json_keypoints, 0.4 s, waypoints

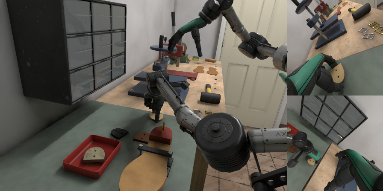R 463 -229 275, 0 0 -100, 100 0 0, 96, tips 15 -12 123, 21 106 124, 4 106 125, -13 107 122, -28 104 102. L 541 -154 15, 0 -1 -100, -32 95 -1, 55, tips 15 -8 125, 24 -79 126, 6 -78 126, -10 -40 66, -22 -39 59. Base. Camera 356 589 400, 29 -88 -36, -94 -33 5
{"right": {"points": [462.9, -228.8, 395.4, 404.8, -228.8, 275.4, 520.8, -228.8, 275.3], "thumb": [14.9, -12.0, 123.1], "index": [21.1, 105.6, 124.2], "middle": [3.9, 106.3, 125.3], "ring": [-12.6, 106.7, 121.6], "little": [-28.1, 104.4, 102.2]}, "left": {"points": [540.9, -152.1, 134.9, 529.1, -118.0, 14.4, 553.6, -189.3, 15.4], "thumb": [15.3, -8.2, 124.5], "index": [23.6, -79.0, 125.5], "middle": [6.1, -78.2, 125.7], "ring": [-9.6, -40.0, 65.7], "little": [-21.6, -38.5, 59.1]}, "base": [0.0, 0.0, 0.000]}

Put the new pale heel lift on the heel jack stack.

{"right": {"points": [462.8, -228.6, 395.4, 404.8, -228.6, 275.4, 520.8, -228.7, 275.4]}, "left": {"points": [540.6, -151.4, 143.4, 530.6, -125.7, 23.0, 551.3, -180.0, 23.8], "thumb": [16.2, -29.8, 122.3], "index": [22.7, -68.7, 124.2], "middle": [6.2, -68.9, 122.9], "ring": [-9.6, -40.6, 60.9], "little": [-20.3, -39.8, 55.6]}, "base": [0.1, -0.1, 0.000]}
